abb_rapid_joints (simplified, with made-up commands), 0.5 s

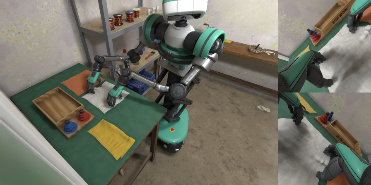R joints 20 28 2 99 40 -75 -17, 540 -312 795, 1 -1 -100, 94 35 0, 68, tips 15 5 124, 21 88 125, 4 88 125, -13 89 122, -27 90 109. L joints 51 -1 -64 84 4 -87 63, 509 -116 795, 1 0 -100, -100 1 -1, 69, tips 15 -5 124, 21 -88 126, 4 -89 125, -12 -89 122, -28 -91 109. Torso joints 226. Base. Camera 824 493 1488, -48 -55 -68, -74 67 -1
T_ROB_R: MoveAbsJ [19.7,28.2,2.4,99.5,39.5,-75.1,-17.4], v10, fine, tool0;
T_ROB_R: g_MoveTo 67.7;
T_ROB_R: Set_thumb [15.0,5.4,124.1];
T_ROB_R: Set_index [21.1,87.9,125.3];
T_ROB_R: Set_middle [3.9,88.3,124.8];
T_ROB_R: Set_ring [-12.7,88.6,121.8];
T_ROB_R: Set_little [-27.3,90.4,108.8];
T_ROB_L: MoveAbsJ [50.8,-0.8,-63.9,84.0,4.1,-86.8,63.1], v10, fine, tool0;
T_ROB_L: g_MoveTo 68.6;
T_ROB_L: Set_thumb [14.7,-4.8,124.4];
T_ROB_L: Set_index [20.9,-88.1,125.7];
T_ROB_L: Set_middle [3.8,-88.6,125.4];
T_ROB_L: Set_ring [-12.5,-88.7,122.0];
T_ROB_L: Set_little [-27.8,-90.7,108.7];
Set_torso [226.0];
Set_base [0.0,0.0,0.0];

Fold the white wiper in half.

T_ROB_R: MoveAbsJ [20.0,28.1,2.1,98.7,39.5,-75.1,-17.6], v10, fine, tool0;
T_ROB_R: g_MoveTo 45.4;
T_ROB_R: Set_thumb [15.9,21.3,124.0];
T_ROB_R: Set_index [21.1,79.3,125.3];
T_ROB_R: Set_middle [3.8,84.1,124.8];
T_ROB_R: Set_ring [-12.7,81.6,121.8];
T_ROB_R: Set_little [-27.1,83.4,109.1];
T_ROB_L: MoveAbsJ [50.7,-0.8,-64.0,83.6,4.1,-86.4,63.0], v10, fine, tool0;
T_ROB_L: g_MoveTo 28.8;
T_ROB_L: Set_thumb [16.6,-36.3,120.3];
T_ROB_L: Set_index [20.9,-72.7,124.8];
T_ROB_L: Set_middle [3.8,-79.9,124.3];
T_ROB_L: Set_ring [-12.5,-83.7,122.0];
T_ROB_L: Set_little [-27.8,-85.7,109.7];
Set_base [-0.1,0.0,0.0];
